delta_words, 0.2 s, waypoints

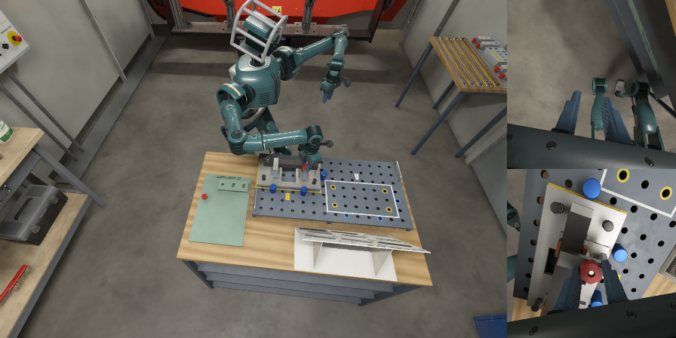R 219 916 655, 0 100 0, 44 0 -90, 28. L 383 887 1087, 0 100 0, -76 0 -64, 30. Base. Camera 1915, -2 82 57, 100 3 0

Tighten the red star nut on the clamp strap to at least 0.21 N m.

R right 1 near 1 cw 29 close 28 L right 1 tipaway 0 B500500500
